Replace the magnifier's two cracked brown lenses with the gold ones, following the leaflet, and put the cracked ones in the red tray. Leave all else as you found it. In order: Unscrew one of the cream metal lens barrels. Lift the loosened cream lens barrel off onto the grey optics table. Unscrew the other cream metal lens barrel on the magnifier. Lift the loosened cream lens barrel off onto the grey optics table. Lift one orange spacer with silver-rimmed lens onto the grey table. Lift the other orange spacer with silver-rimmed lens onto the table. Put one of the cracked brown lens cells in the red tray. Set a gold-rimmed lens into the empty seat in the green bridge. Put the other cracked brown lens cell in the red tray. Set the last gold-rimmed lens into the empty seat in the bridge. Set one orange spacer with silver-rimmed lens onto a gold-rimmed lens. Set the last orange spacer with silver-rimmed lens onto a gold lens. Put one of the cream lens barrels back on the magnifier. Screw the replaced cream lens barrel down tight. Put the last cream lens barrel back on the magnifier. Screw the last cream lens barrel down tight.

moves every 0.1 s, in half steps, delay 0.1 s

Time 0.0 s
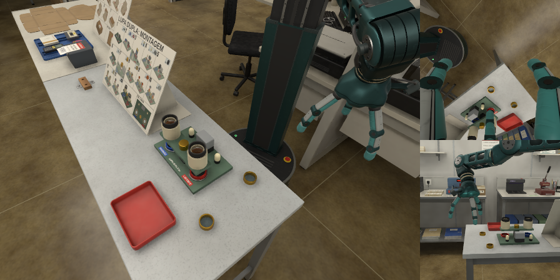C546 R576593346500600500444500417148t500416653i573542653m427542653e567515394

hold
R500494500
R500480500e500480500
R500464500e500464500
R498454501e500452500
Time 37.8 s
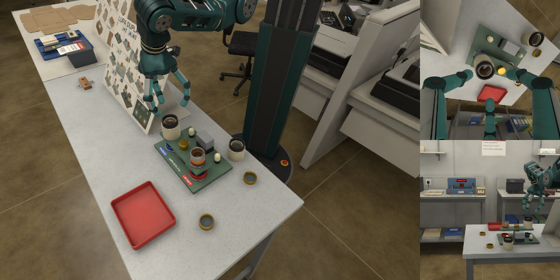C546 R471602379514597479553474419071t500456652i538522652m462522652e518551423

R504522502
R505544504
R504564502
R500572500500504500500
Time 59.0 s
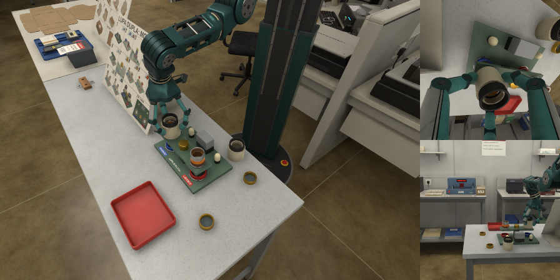C546 R471622379516597479556474421051t500466652i529517652m471517652e518551423

R500500504499474503500t500500499i501500500m501500500
Rt500499500i501501500m501500500
Rt500498500i502501500m501500500
hold
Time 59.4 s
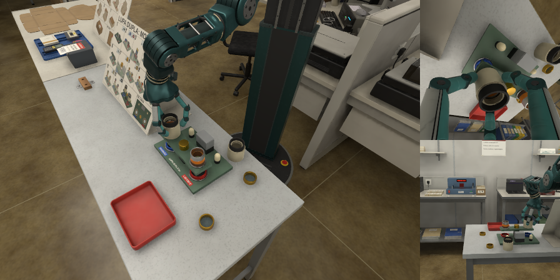C546 R472622379517597481565474428055t500465651i530517652m467519652e519552424

R499500498500508500500t500497500i503502500m501500499
R502500499500548500500i503502500m500500499
R504500500498592501500
R503500501498612501500
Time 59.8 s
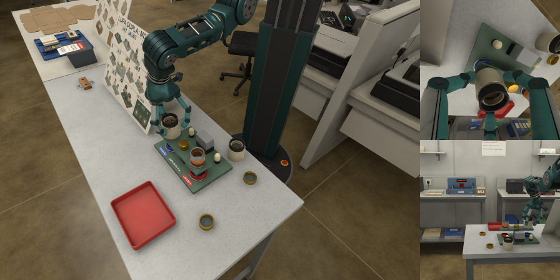C546 R472622379509597476536474410060t500462651i533519652m467519652e519551424

R503500501500616500500
R503498501500616500500
R503500498500614500500t500499500i501501500m499501500
R503500498499614498500
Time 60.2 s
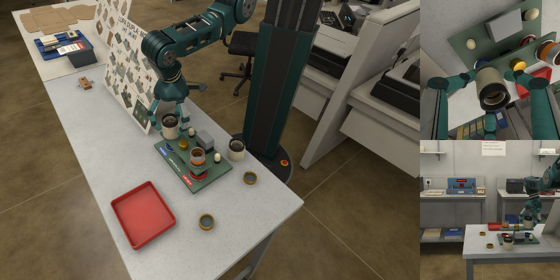C546 R472622379487596477455474415060t500462651i533519652m467519652e518550423

R501498497499616498500t500499501m498501501
R501500497499616498500t500499501
R501500497499616498500t500499501i501501501
R499500498500616500500t500499500i501501500
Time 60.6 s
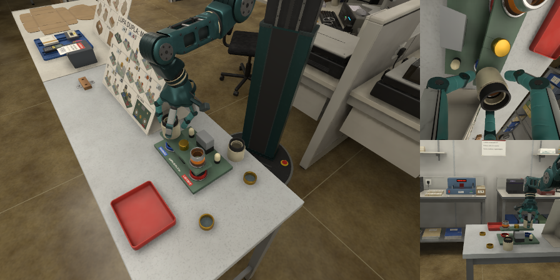C546 R473622379474597494406474479064t500460652i535520652m465520653e517550424

R498498497500614500500
R498500497499614498500
R499500498499616498500
R497500499500616500500
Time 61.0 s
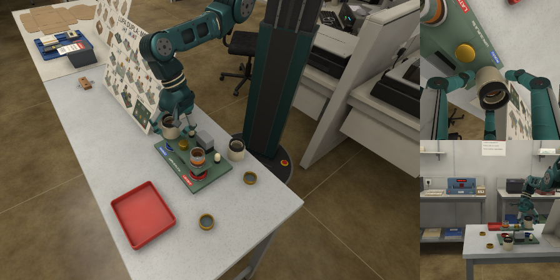C546 R472622378480597516423474559065t500459652i535520652m465520653e517551425

R497500499500614500500t500502500i498499500m502499500
R497500499498614501500t500504499i496497499m505497499
R497500499498606501500t500502500i499499500m502499500
R499500498498566501500t500504500i496498500m504498500
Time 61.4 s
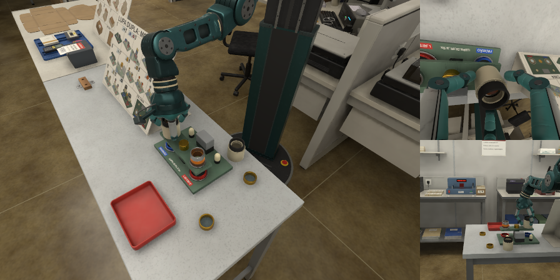C546 R472622378498597526492474596059t500462652i533519652m468519652e519553426

R500500500500524500500t500499501i497498501m504498501
R500500500m504498500
Rt500502499i498499499
Rt500510498i491495497m509495497
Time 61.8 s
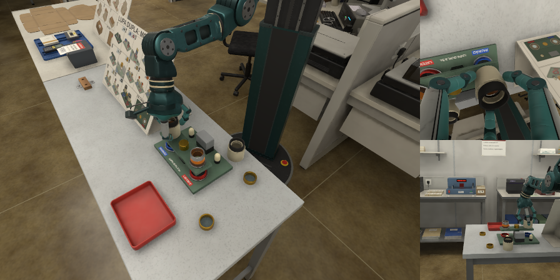C546 R472622378501597526503474597051t500465652i530517652m472516652e519553426

Rt500515496i484491494m516491493
Rt500516495i482489493m518490492
hold
Rt500514496
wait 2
R503500501501454502500
R504500502501406502500
R506498503500388500500
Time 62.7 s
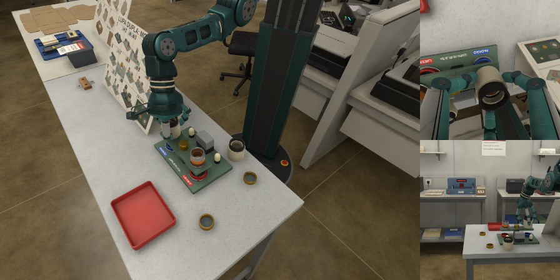C546 R472622378494597525481474595050t500465652i529517652m473516652e519553426

R505498504502388499500
R505500504502388499500
R505498504502388499500
R505498504502388499500
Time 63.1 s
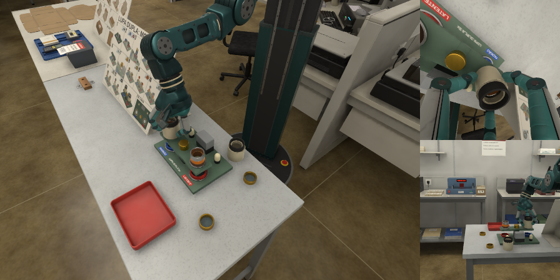C546 R472622379477597512416474548050t500466652i529517652m473516652e517551425

R503498505503388501500
R503498505503388501500
R503498505503388501500
R501498506500386500500i481490493m517491493
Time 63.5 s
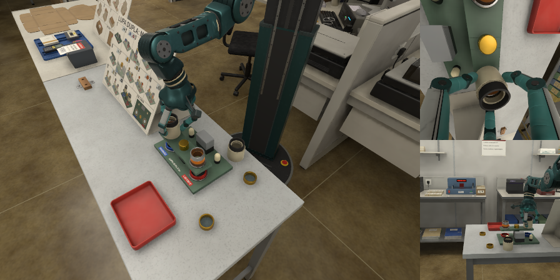C546 R472622379475597491408474469050t500466652i529517652m473516652e517549424

R501498506500388500500i481490493m518491493
R500498504501388502500i481490493m518491493
R500498504502388503500i481491493m518492493
R500498504501388502500t500512496i482491493m518492493
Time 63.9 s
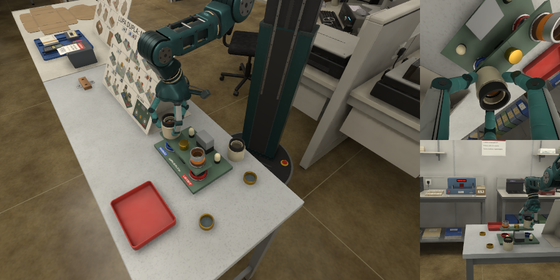C546 R472622379490596475462474411050t500466652i529517652m472516652e517549423

R499498503501388502500i482491493m518492493
R499498503501394502500t500513496i482491493m519491493
R499496503499406503500i482491493m519491493
R499496503499426503500i482492493m519491493
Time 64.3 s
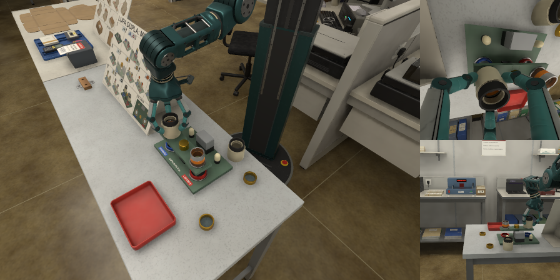C546 R472622379511596476537474411050t500466652i529516652m472516652e518551424

R501498502501446502500i482492493m519491493
R501496502501470502500i482492493m519492493
R500494500i482493493m519492493
R500494500i482493493m520491492
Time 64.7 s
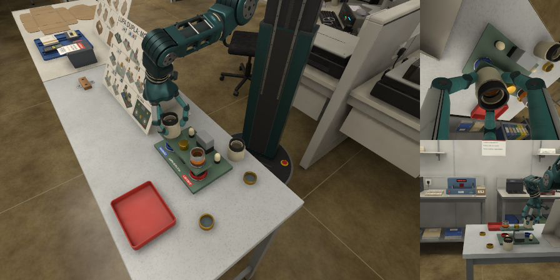C546 R472621379518597481564474428049t500467652i528516652m471516652e519552424

Ri482493493m520491492
Ri482493493m520491492
R499500498i482493493m520492492
Ri482493493m520492492
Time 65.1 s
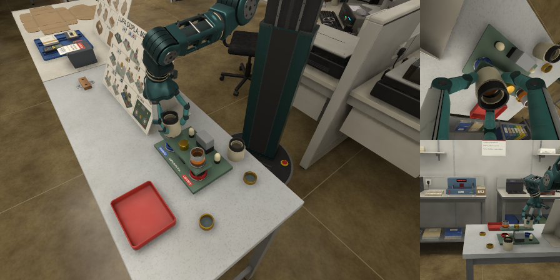C546 R472621379517597481564474428049t500467652i528516652m471516652e519552424

R500498500i482494493m520492492
R500488500i481494493m520492492
R500476500i481494493m520492492
R500456500i481494493m520492492
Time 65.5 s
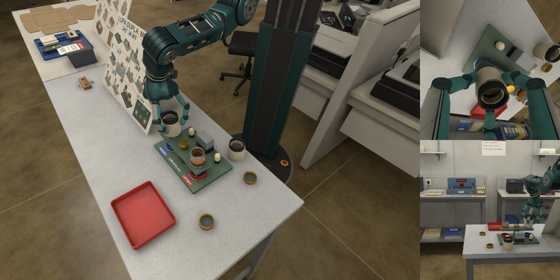C546 R472618379517597481564474428049t500467652i528516652m472516652e519552424

R503440501500498500500i481494493m520492492
R511440503500496500500i481494493m520492492
R526454508500494500500i481495493m520492492
R546480515500488500500i481495493m520492492
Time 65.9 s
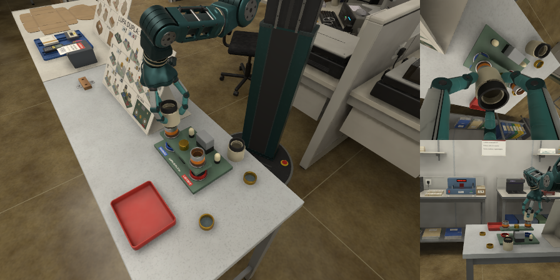C546 R474606380517597481566474430049t500467652i528516652m472516652e522555426

R564504522502482499500i481495493m520492492
R576524534502478499500i481495493m521492492
R575534548500476500500t500512496i481495493m521492492
R563538567501474502500i481495493m521492492
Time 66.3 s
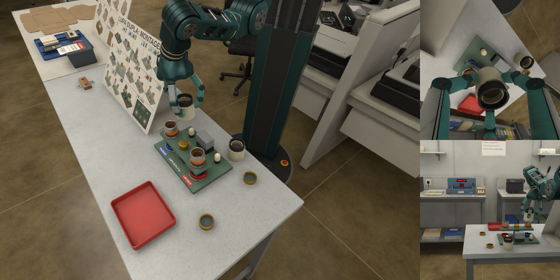C546 R487609386519597484575475439049t500467652i528516652m472516652e534566435

R546540577501476502500i480495493m520492492
R528554572502480499500i480495493m521492492
R517572557502484499500i480495493m521492492
R509584539500490500500i480495493m521493492
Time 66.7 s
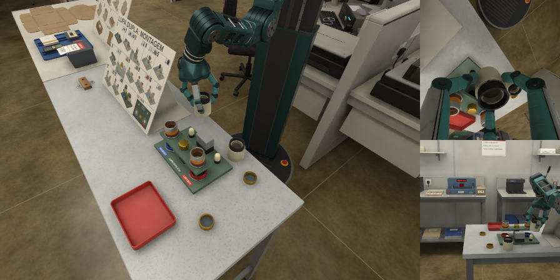C546 R496620401521597488584476452049t500467652i528516652m472516652e544574448

R505586520500496500500t500511496i481496493m519493493
R502572508i482496494m518494494
R502552503t500510497i482497494m518494494
R501532502i482497494m519493493
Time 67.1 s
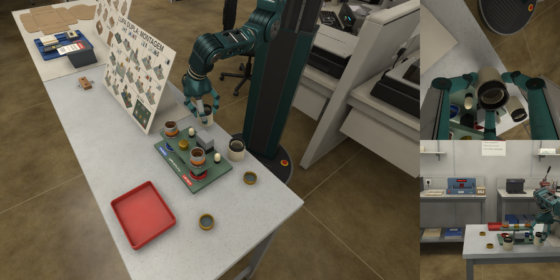C546 R497637405522597489586476455049t500467652i528516652m471516652e546575451

R500518500t500508498i486496496m516494495
R500508500t500503499i495499499m505498499
Rt500499500i501500500m499500500
hold
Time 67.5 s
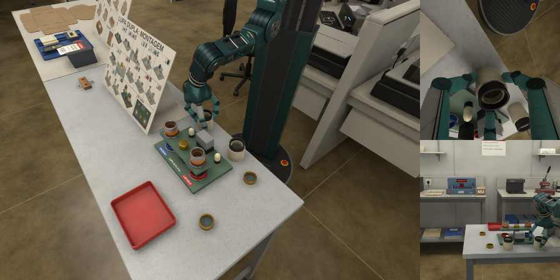C546 R497640406521597489586476454051t500466652i529517652m471517653e546575451

Rt500498500i501501500m499501500
Rt500498500i501501500
hold
R500500500t500500499
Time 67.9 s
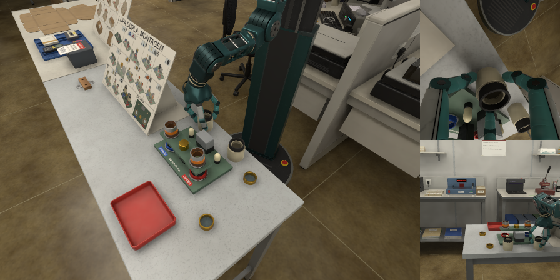C546 R497641406521597489586476454055t500464652i531518652m469518653e546575451

Rt500501500
hold
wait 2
R500490500
R500478500
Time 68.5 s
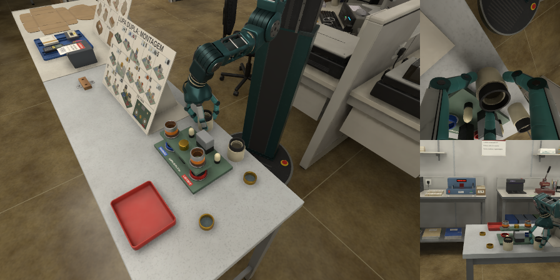C546 R497640405521597489586476454055t500464652i531518652m469518653e546575451

R500458500
R500440500t500501500i499499500m501499500
R501426502m500500499
R502422508t500499500i501500500m499500500
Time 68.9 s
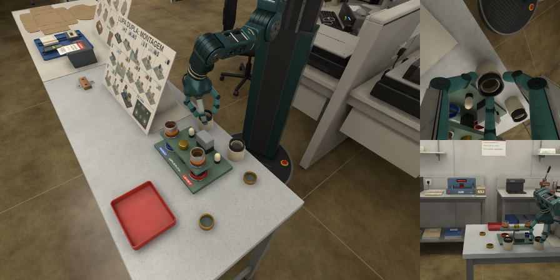C546 R497630406521597489586476454054t500465652i531518652m469518653e546575451

R507438524502502503500
R517458544503504505500
R525480566506506506500t500499501
R529496580507508508500
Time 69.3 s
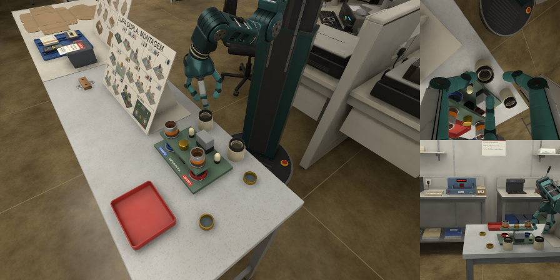C546 R500618412517598489585480452056t500464652i531518652m469518653e551576456

R527504577506506510500
R522504561505506509500
R514502540505504504500
R507502524504502502500
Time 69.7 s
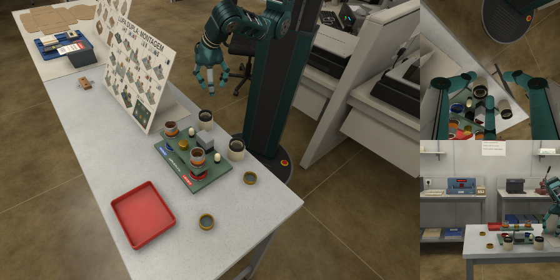C546 R505618428511599493584487447057t500463653i532518652m468518653e560578466

R503502510
hold
R500500500
hold
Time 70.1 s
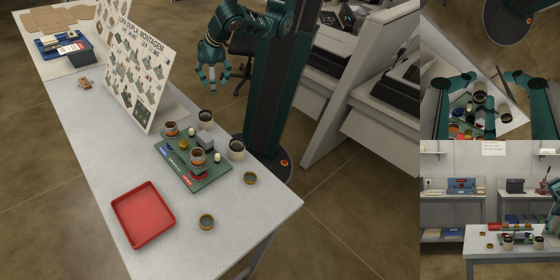C546 R505618430510599494584488447057t500463653i532518652m468518653e561578467

hold
hold
hold
R499502498
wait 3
B504500502
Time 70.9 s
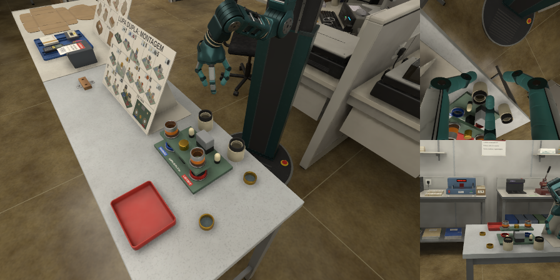C546 R505619429510599494584488447057t500463653i532518652m468518653e561578467

B514500508
B529500516
B543501524
B553501530
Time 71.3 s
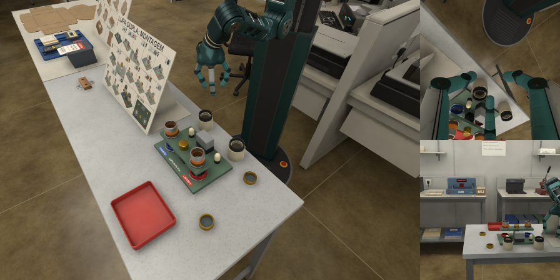C546 R504618421510599493586488450057t500463653i532518652m468518653e556578456

B557502531
B556502531
B551501528
B541501521
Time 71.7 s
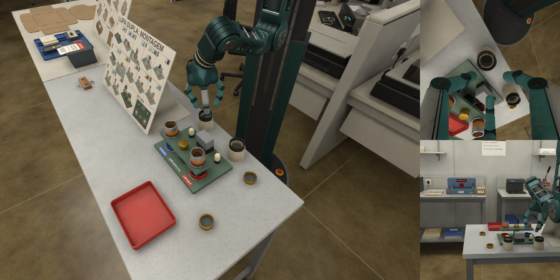C546 R497619389511599495590488459057t500463653i532518652m468518653e548578434

B527501515
B512500507
hold
hold
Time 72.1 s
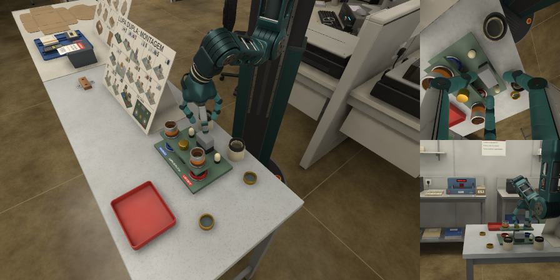C546 R497619380511599496591488461057t500463653i532518652m468518653e546578427

hold
hold
hold
R499492496
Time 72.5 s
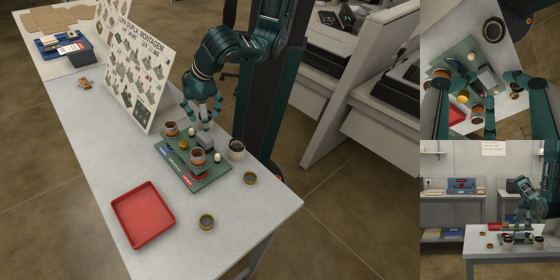C546 R497619381511599495591488461057t500463653i532518652m468518653e546578427

R496482500
R484470502501502502500
R466466500502504506500
R442476495503508507500
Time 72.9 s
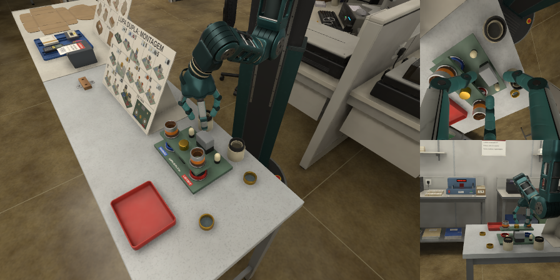C546 R495614381510599496591489460057t500463653i532518652m468518653e543578424

R423492489505510509500
R421500490505510509500
R431502495505510509500
R450502498503508507500
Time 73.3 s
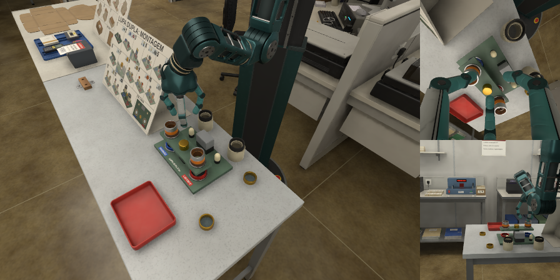C546 R479612379504600498589496454057t500463653i532518652m468518653e535576416

R467500498502504506500
R482500498501502504500
R493500498
R497500499
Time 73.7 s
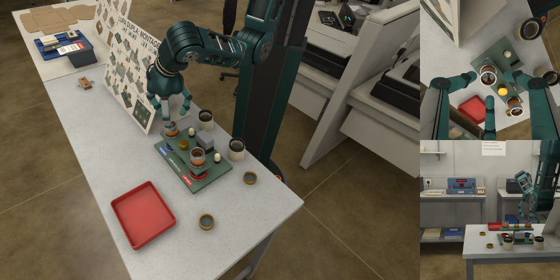C546 R472612379501600500587499451057t500463653i532518652m468518653e532575414

hold
hold
hold
hold
R501512497t500503500i498499501m502499500
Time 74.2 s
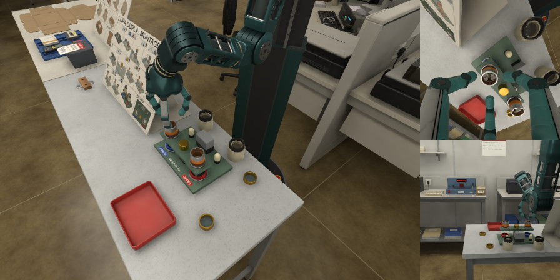C546 R472612379500600500587500451057t500463653i532518652m468518653e532575414

R501524497t500503499i497498500m504498499
R499542498t500507498i493496498m508495498
R499552498t500504500i497498500m503498500
R499544498t500501500i498499500m501499500
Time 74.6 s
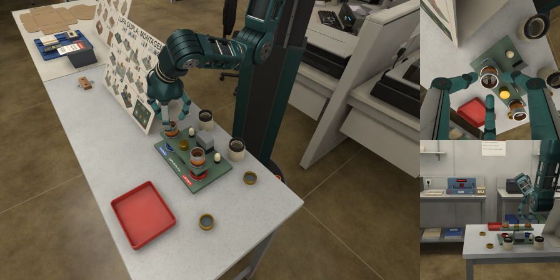C546 R472619379501600500587500451046t500468651i527516651m474515651e533576415

R500530500t500504500i494497499m505497499
R500514500t500500501i499500500m501500500
Rt500503499i496498499m504498499
R500500500t500498500i503502501m497502501
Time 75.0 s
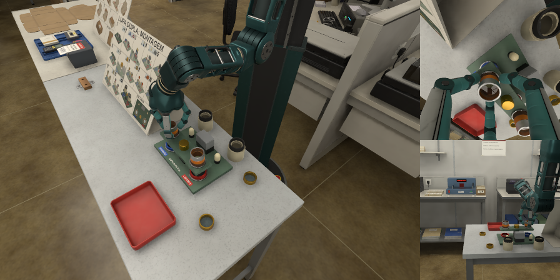C546 R472625378501600500587500451040t500470652i524514651m476514651e534576415

Rt500504500i498499501m502499501
Rt500503501i498499501
hold
Rt500500499
Rt500503499i495497498m505497498
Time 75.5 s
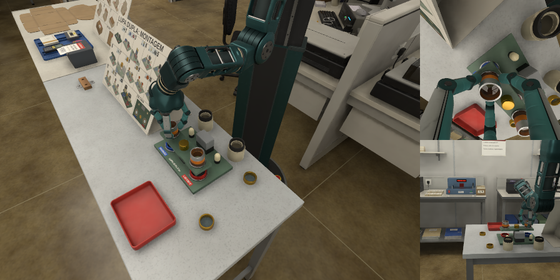C546 R472625378500600500587500451037t500473652i523513653m477513653e534576415

Rt500507497i491495496m509495496
Rt500508497i490494495m510494495
hold
hold
R500488500
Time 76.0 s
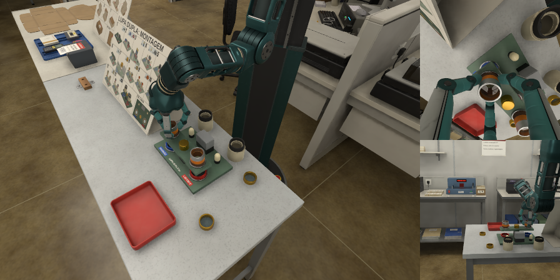C546 R472625378500600500587500451034t500474652i522513652m478513652e534576415

R500474500
R491460499
R479454495
R451468491
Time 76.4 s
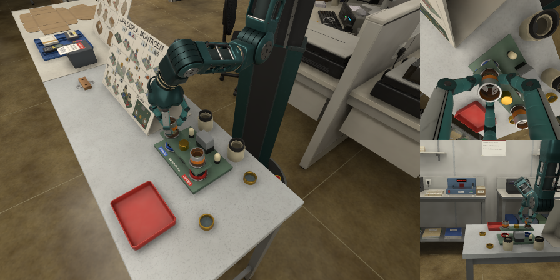C546 R471618378500600500587500451034t500474652i522513652m478513652e531575414

R427492488
R408512484
R399526483
R404544484
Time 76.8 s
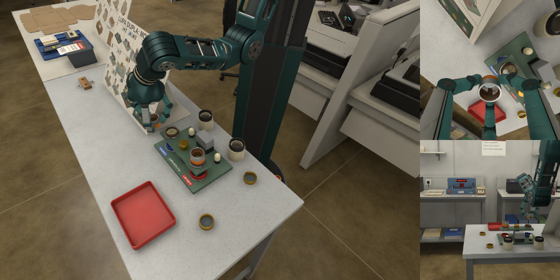C546 R454618375501600500587499451034t500474652i522513652m478513651e518570406

R415562486
R437578488
R458586493500502504500
R479578495
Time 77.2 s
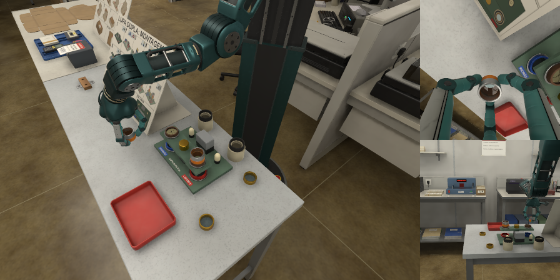C546 R438632373502600500587499451034t500474652i522513652m478513651e505561399

R495562498499500503500
R502542499
R502524499t500505498i493496497m507496497
R499510498t500502499i498499499m502498499
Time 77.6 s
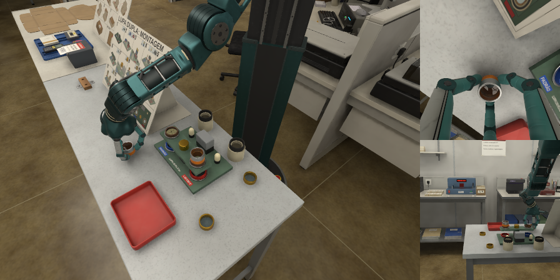C546 R436644372500600500587500450034t500474652i522513652m478513651e499556396

Rt500499500i501500500m499500500
Rt500499500m499501500
Rt500498500i501501500m499501500
hold
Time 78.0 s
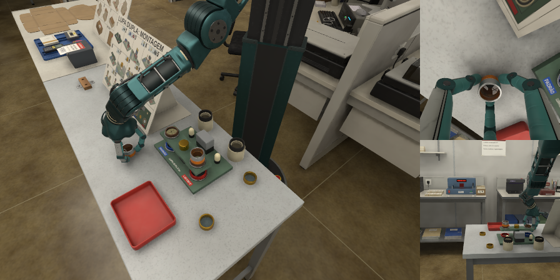C546 R436645372500600500587500450038t500472652i523513652m476514652e499555396

Ri501501500
hold
Rm499501500
Ri501501500
hold
R500498500t500498500i504502500m497502500
R500490500t500493501i509505501m491505501
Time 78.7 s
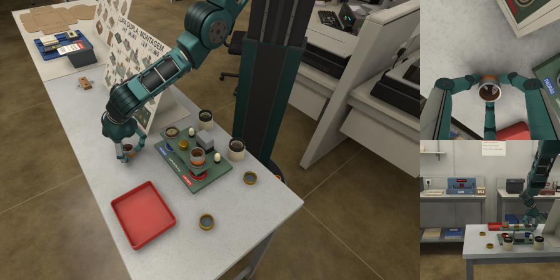C546 R436645372500600500587500450040t500471652i524514651m476514651e499555396

R500476500i507504501m493504501
R501454502t500495501
R504436500
R519428493500496500500
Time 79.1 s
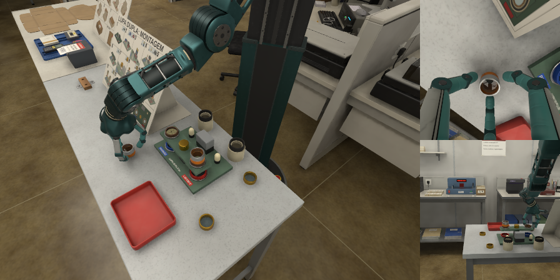C546 R436637372500600500587500450056t500464653i531518652m469518652e504561399

R539432485500492500500t500499500
R565444475500490500500
R586456467501486497500
R595464463501484497500
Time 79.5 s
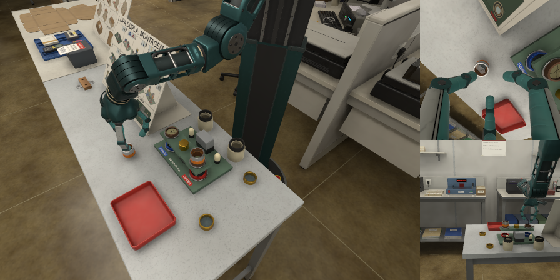C546 R449623367499600500590500457057t500463653i532518652m468518652e516568402

R596468465500484500500
R598468464500484500500
R597468462501484497500
R595468463501484497500
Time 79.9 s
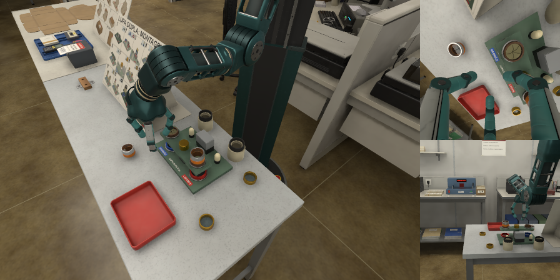C546 R467616360499600500594501467057t500463653i532518652m468518652e528572404

R593470464499484498500t500503500i498499500m502499500
R588476466499486498500t500504499i496498499m504498499
R576488470501488497500t500502500i498499500m502499500
R554512479501490497500t500503499i497498499m503498499
